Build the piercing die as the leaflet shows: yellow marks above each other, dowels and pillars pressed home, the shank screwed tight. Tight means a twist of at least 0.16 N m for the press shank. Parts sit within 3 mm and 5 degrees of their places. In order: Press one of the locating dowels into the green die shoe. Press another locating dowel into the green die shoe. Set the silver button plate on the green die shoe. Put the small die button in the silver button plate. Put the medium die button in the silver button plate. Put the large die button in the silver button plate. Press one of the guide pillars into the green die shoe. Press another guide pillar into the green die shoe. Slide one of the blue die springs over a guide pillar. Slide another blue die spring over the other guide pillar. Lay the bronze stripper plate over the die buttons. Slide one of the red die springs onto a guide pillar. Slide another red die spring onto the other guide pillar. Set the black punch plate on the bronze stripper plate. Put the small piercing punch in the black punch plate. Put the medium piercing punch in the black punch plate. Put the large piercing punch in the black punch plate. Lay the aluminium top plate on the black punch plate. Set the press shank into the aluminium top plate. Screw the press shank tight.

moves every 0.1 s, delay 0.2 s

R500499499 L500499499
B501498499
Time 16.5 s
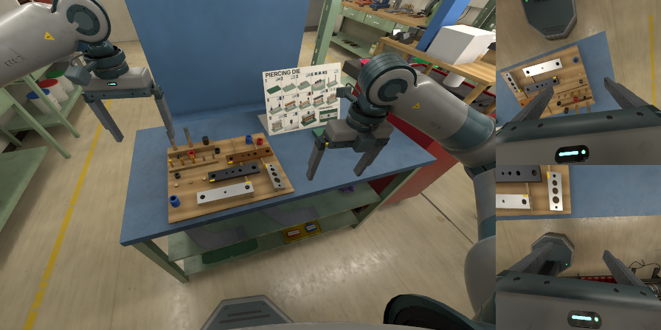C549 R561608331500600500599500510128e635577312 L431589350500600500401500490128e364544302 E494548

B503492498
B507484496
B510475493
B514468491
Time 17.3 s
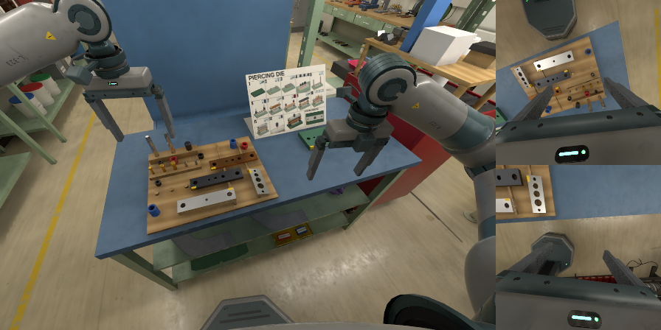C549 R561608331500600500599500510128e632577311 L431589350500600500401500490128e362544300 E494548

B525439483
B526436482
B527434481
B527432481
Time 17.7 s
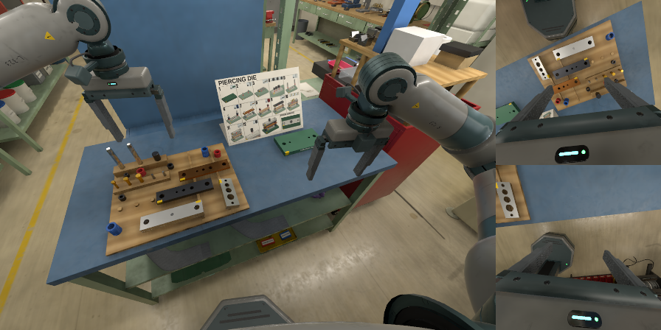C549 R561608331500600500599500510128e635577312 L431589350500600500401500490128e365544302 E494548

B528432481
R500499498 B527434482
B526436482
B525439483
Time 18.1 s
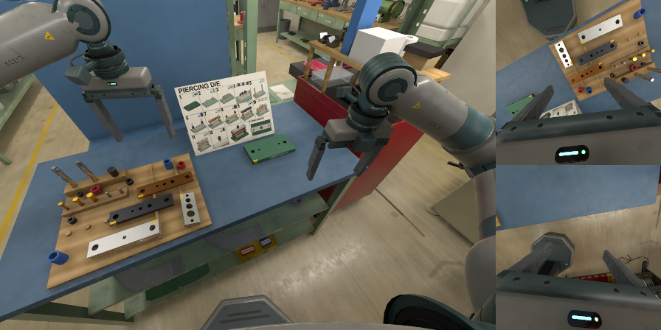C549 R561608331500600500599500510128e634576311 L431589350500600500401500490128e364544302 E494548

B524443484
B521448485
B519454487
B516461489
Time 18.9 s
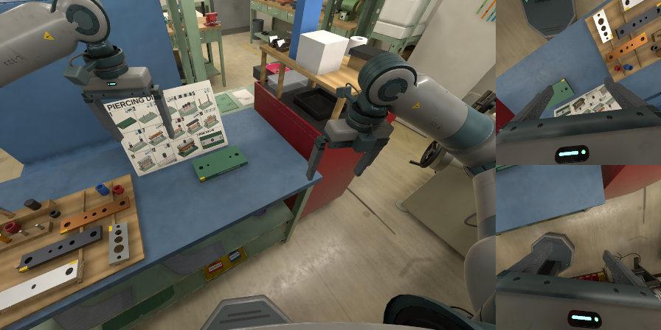C549 R560608331500600500599500510128e634576311 L431589350500600500401500490128e363544301 E494548

hold
hold
hold
hold
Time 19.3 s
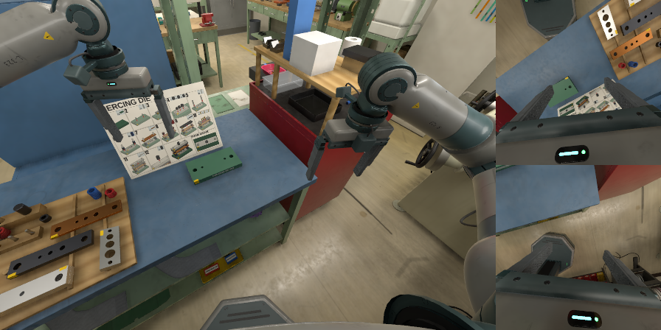C549 R560608331500600500599500510128e635576312 L431589350500600500401500490128e364544302 E494548

hold
E504500
E522500
E553500
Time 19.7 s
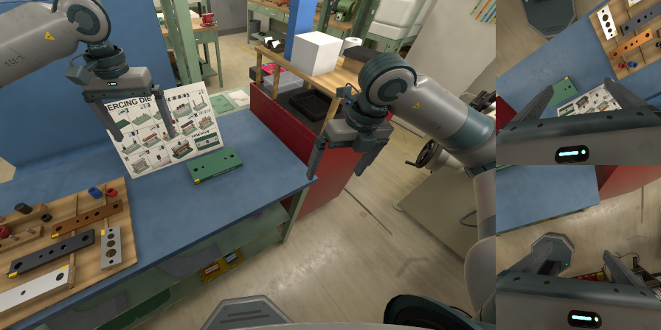C549 R561608331500600500600500510128e635577311 L431589350500600500400500490128e364544302 E494548

E588500
E616500
E630500
E627500
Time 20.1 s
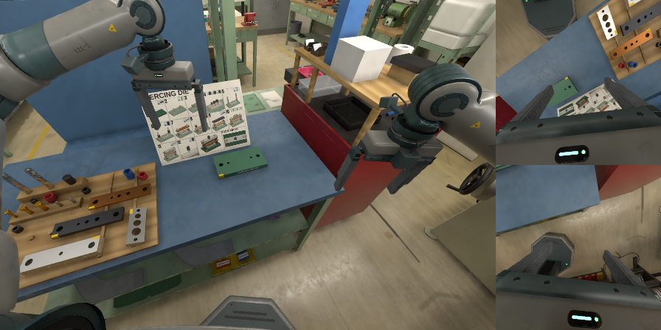C549 R588608309500600500598500481128e653577268 L470589365500600500402500520128e392544338 E511548

E608500
E575500
hold
hold
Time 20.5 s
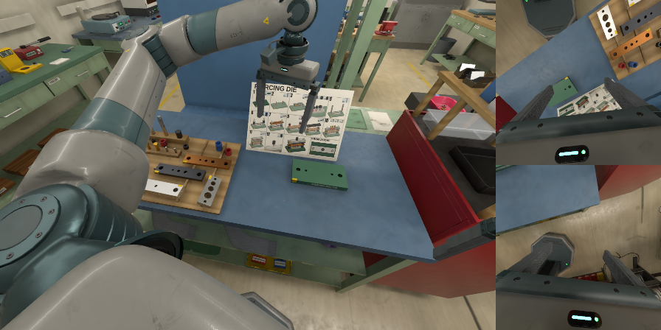C549 R615608259500600500578500437128e654577193 L536589363500600500422500563128e455544376 E539548

hold
hold
hold
hold
L498498499500500500460
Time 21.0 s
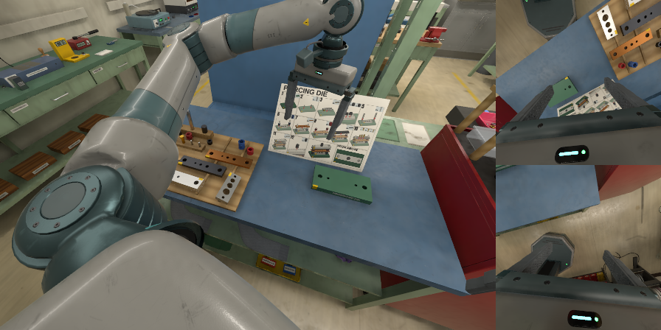C549 R617608252500600500574500433128e652577184 L544589361500600500426500567128e464544379 E542548

L497493500500499500460e499491499
L494488502500497500460e493481498
L483488508500491500460e479474497
L470493514500485500460e466479497
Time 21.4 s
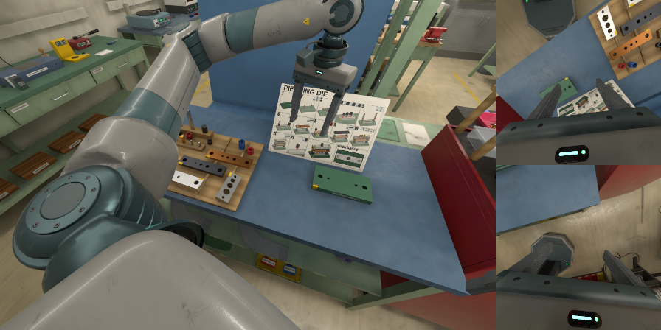C549 R617608252500600500574500433128e651577184 L544587361500600500426500567071e463542378 E542548

L459503520500479500476e455493498
L452513523500475500500e450505498
L450520525500473500500e448512497
L450525525500473500500
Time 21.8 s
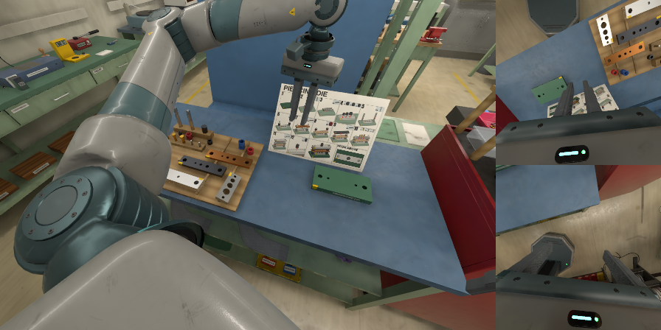C549 R617608252500600500574500433128e652577184 L534587367500600500414500552024e451537378 E542548

L450526525500473500500
L450526525500473500500
L450525524500473500500
L449525524500472500500
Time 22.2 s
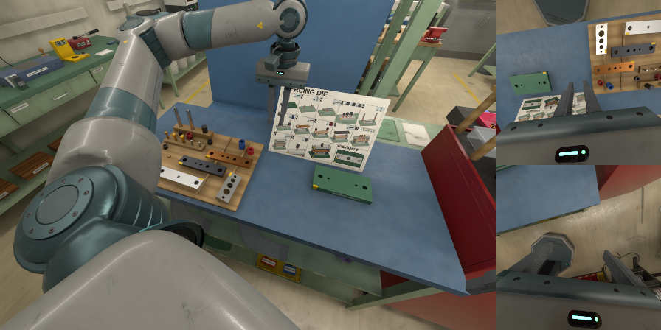C549 R617608252500600500574500433128e652577184 L519595375500600500403500525024e435542376 E542548

L449525524500472500500
L450526525500472500500
L450526525501473500500
L450526525501473501500
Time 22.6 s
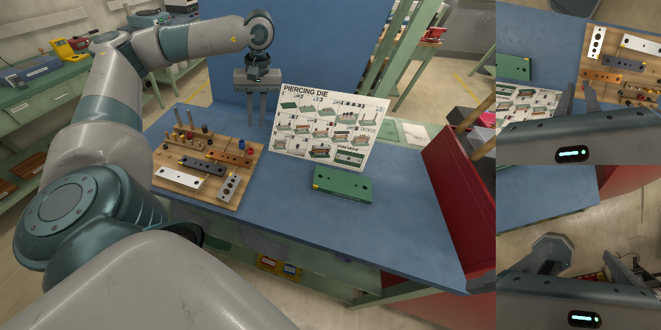C549 R617608252500600500574500433128e652577184 L504603383500600500400500495024e420548372 E542548

L450525525501473501500e463509482
L450525524500473500500e464508481
L450525524500472500500e465509481
L450525524500472500500
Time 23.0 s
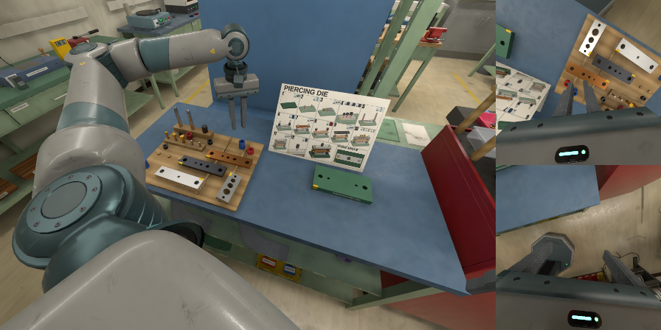C549 R617608252500600500574500433128e652577184 L489611391500600500406500467024e407551366 E542548

L449525525501472501500
L450525525501473501500
L450525525501473500500
L450526524500473500500
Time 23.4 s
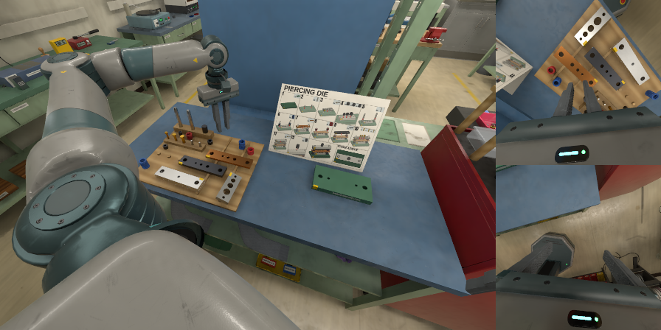C549 R617608252500600500574500433128e652577184 L473620399500600500420500440024e397554360 E542548

L450526524500473500500
L451527524501473500500
L454530522501473501500
L458534520501474501500
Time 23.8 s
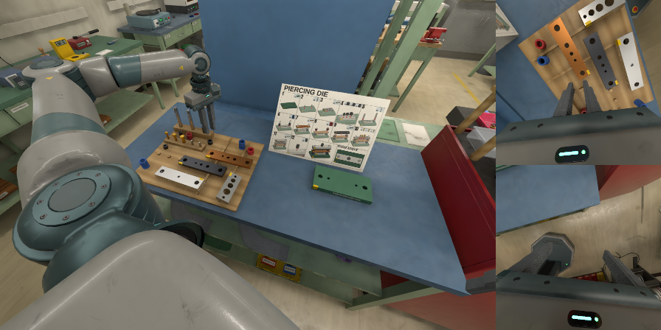C549 R617608252500600500574500433128e652577184 L456629408500600499443500418024e391555355 E542548

L466537516501478500500
L475536512501484500500
L485530507501490500500
L492522503
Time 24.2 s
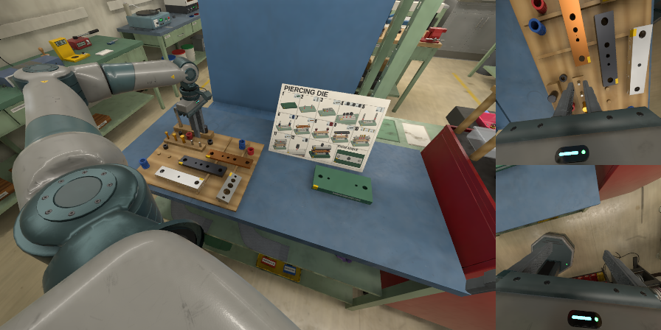C549 R617608252500600500574500433128e652577184 L447640413500600499462500408024e388557353 E542548

L497513500
hold
hold
hold
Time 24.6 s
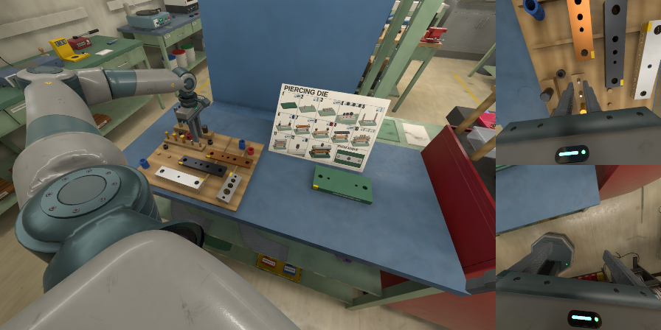C549 R617608252500600500574500433128e652577184 L445646414500600500466500406024e388557353 E542548

hold
hold
hold
L500497498
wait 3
L501498498
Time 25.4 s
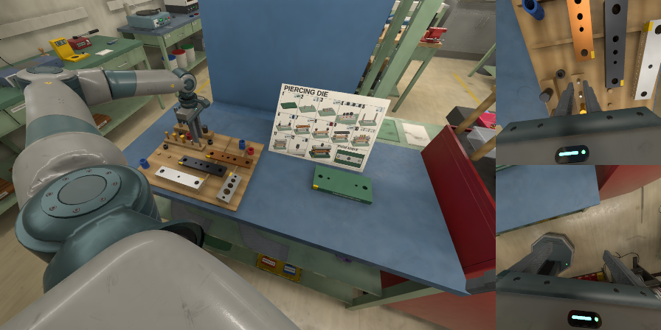C549 R617608252500600500574500433128e652577184 L445645414500600500466500406024e388557353 E542548

hold
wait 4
L500503498
L500508498
L500515498
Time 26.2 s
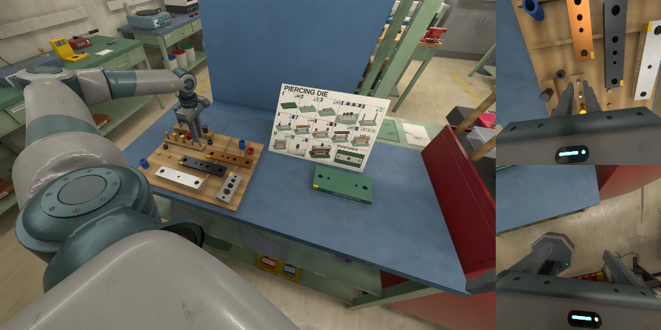C549 R617608252500600500574500433128e652577184 L445645413500600500466500406024e388557353 E542548

L500520498
L500519499
L500515499
hold
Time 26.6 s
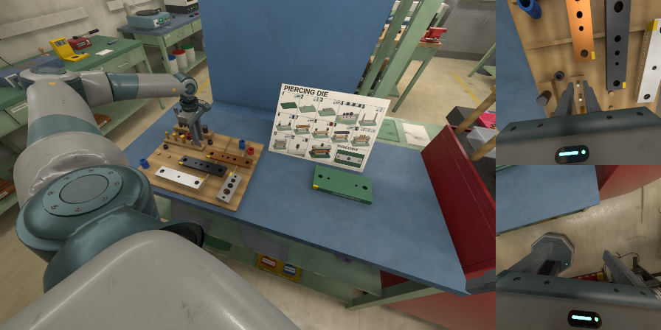C549 R617608252500600500574500433128e652577184 L445651413500600500466500406024e389558354 E542548

hold
hold
hold
L500499499500500500476
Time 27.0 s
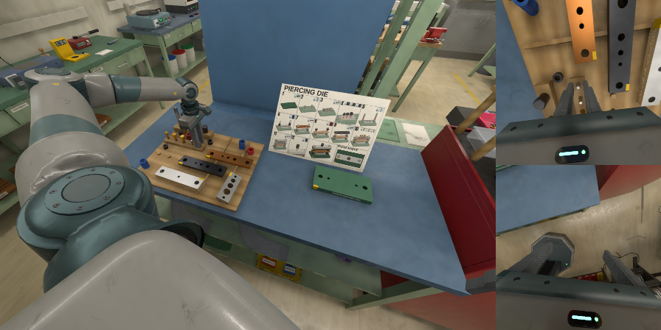C549 R617608252500600500574500433128e652577184 L445653413500600500466500406024e390559354 E542548

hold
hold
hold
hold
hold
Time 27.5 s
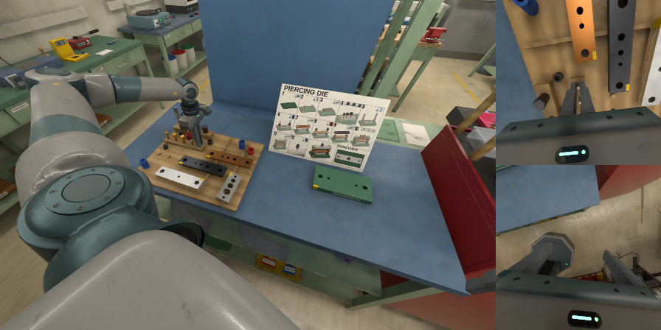C549 R617608252500600500574500433128e652577184 L445653413500600500466500406009e390559354 E542548

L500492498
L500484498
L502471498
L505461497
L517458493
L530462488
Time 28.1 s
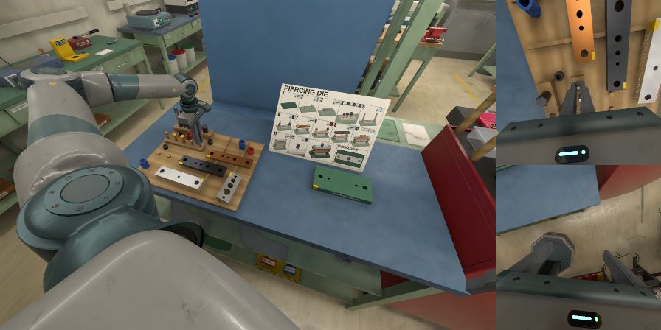C549 R617608252500600500574500433128e652577184 L446647413500600500466500406009e389558353 E542548

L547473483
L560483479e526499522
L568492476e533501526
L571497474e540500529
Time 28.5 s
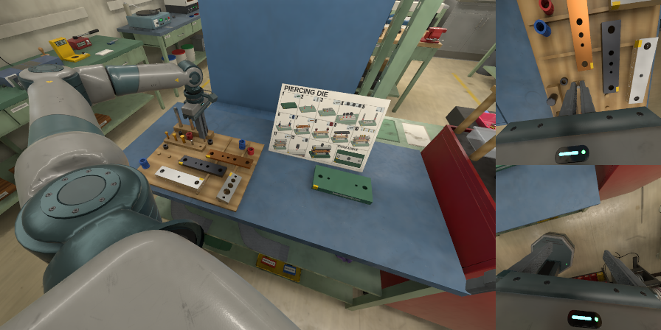C549 R617608252500600500574500433128e652577184 L457638409500600500466500406009e392557356 E542548

L573499474
L573499474
L573499474
L573500473
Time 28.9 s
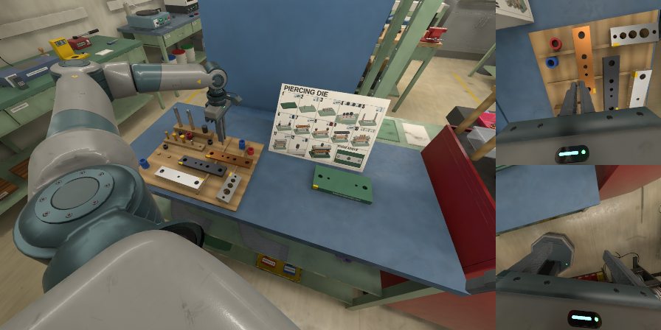C549 R617608252500600500574500433128e652577184 L479637402499600500466500406009e404557364 E542548

L573501473
L573501473e559503524
L573501474e562501522
L573500474
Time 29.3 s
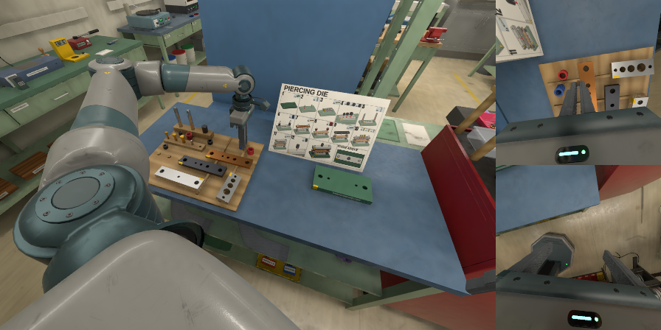C549 R617608252500600500574500433128e652577184 L502638394500600500466500406009e420559372 E542548

L573500474
L573500473
L573501473
L573501474
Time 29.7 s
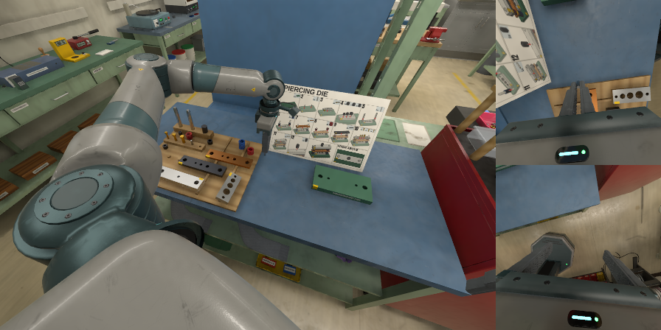C549 R617608252500600500574500433128e652576184 L524638386499600500466500406009e440559378 E542548

L573501474
L573500474e574503499
L573500474e574501495
L573500474
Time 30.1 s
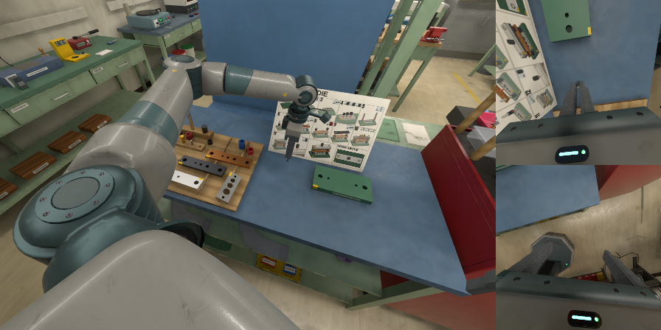C549 R617608252500600500574500433128e652576184 L547638378499600500466499406009e462561379 E542548

L572500474
L572501474
L572501474
L572501474
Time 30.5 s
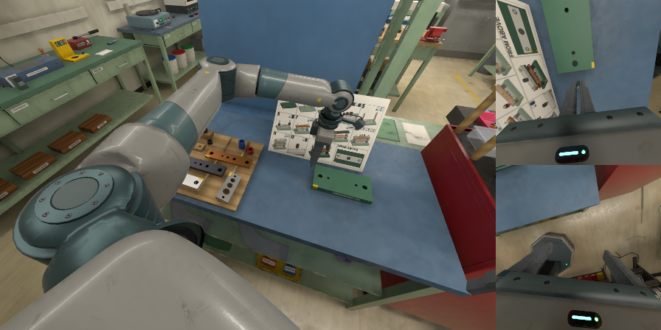C549 R617608252500600500574500433128e651576184 L569639370499600500466499406009e485561376 E542548

L570501475
L566501476
L559504479
L550508483
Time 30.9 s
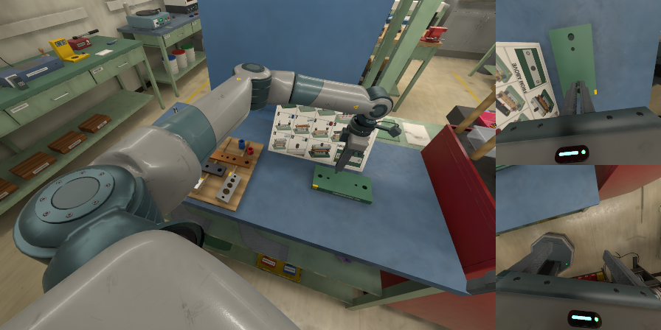C549 R617608252500600500574500433128e651576184 L591640362499600499466499406009e507563367 E542548

L538515487
L526519491
L515520495
L507516497
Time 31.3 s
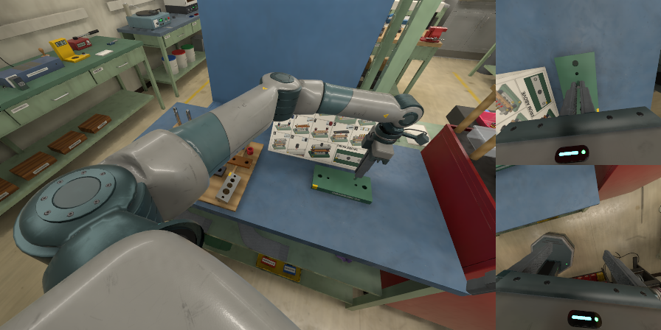C549 R617608252500600500574500433128e651576184 L606644357499600500466500406009e520565359 E542548

L502510499
hold
hold
hold
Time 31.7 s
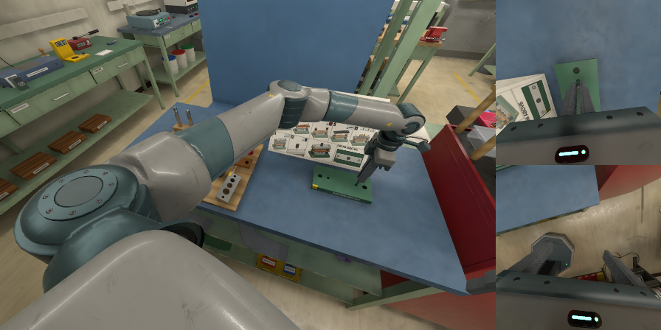C549 R617608252500600500574500433128e651576184 L607648357500600500466500406009e522568357 E542548

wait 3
L497499500
L497500501
hold
hold
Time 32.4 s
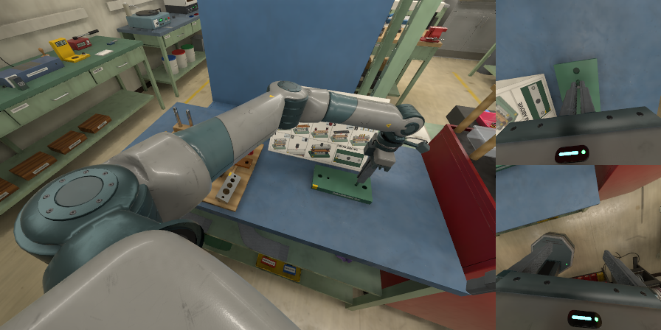C549 R617608252500600500574500433128e651576184 L607648357500600500466500406009e522568357 E542548

L498499500
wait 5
L498502500
L498505500
L498509500
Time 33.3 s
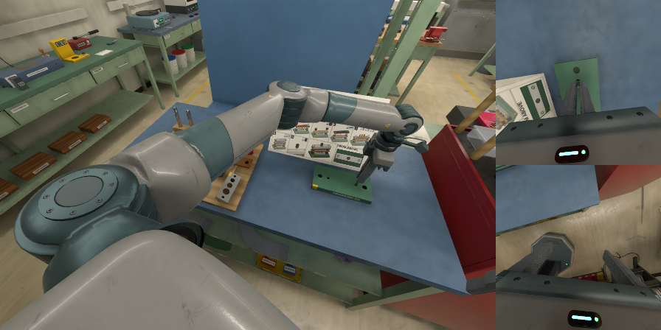C549 R617608252500600500574500433128e651576184 L607648357500600500466500406009e522568357 E542548

L499511500
L499512500
L499516500
L498518501
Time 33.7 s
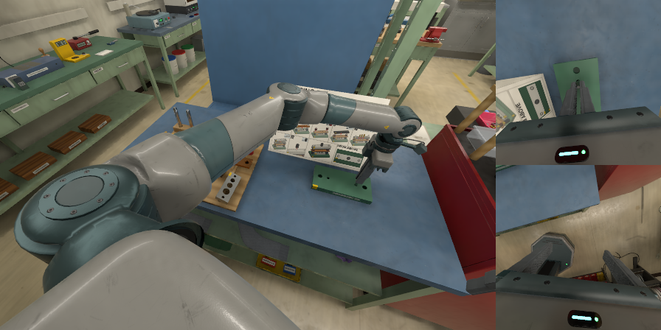C548 R617608252500600500574500433128e652576184 L607650358500600500466500406009e523569357 E542548

L496519501
hold
hold
L494512501
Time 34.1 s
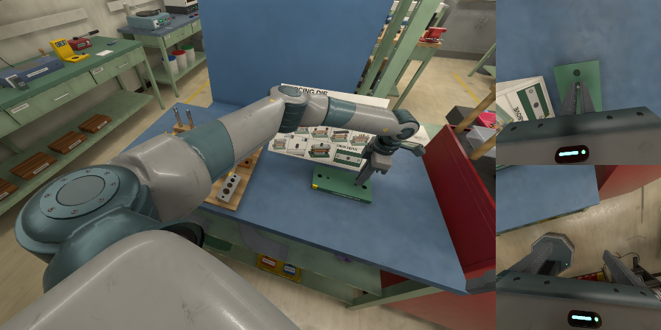C548 R617608252500600500574500433128e651577185 L608652358501600500466500406009e523571357 E542548

hold
L494509501
L494505501
L494504501
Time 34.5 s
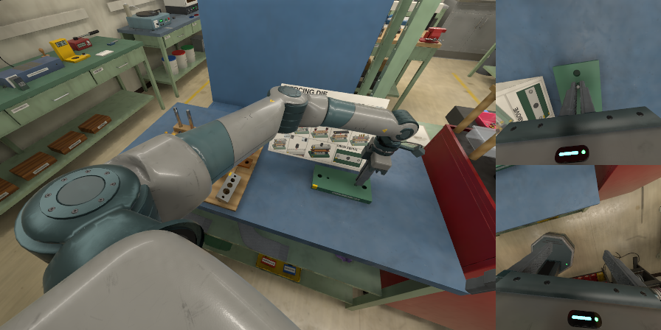C548 R617608253500600500574500433128e651577185 L608652358501600500466500406009e523571357 E542548

L494503501
hold
hold
L494497501
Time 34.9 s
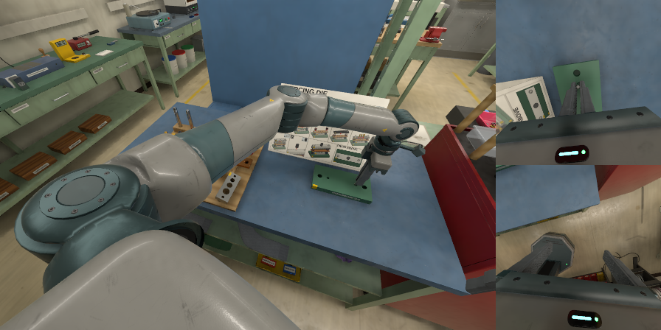C549 R617608252500600500574500433128e651576184 L608652357501600500466500406009e522571357 E542548

L494492501
L496488501
L498485500
L499487499
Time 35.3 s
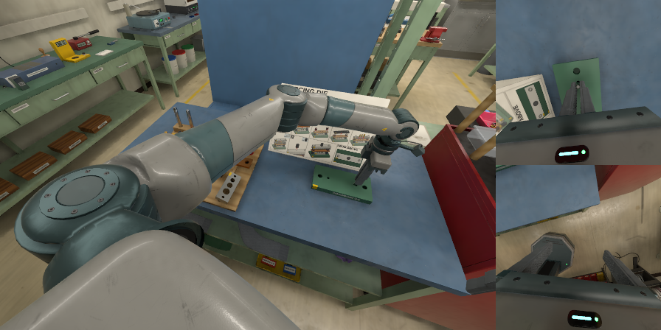C549 R617608252500600500574500433128e651576184 L607651357500600500466500406009e522570357 E542548

hold
hold
hold
hold
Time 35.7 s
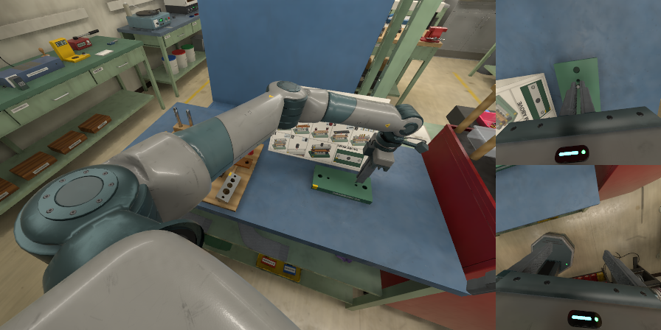C549 R617608252500600500574500433128e651576184 L607648357500600500466500406009e522568357 E542548

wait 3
L498502500
L497506500
L497509500
L498509500
hold
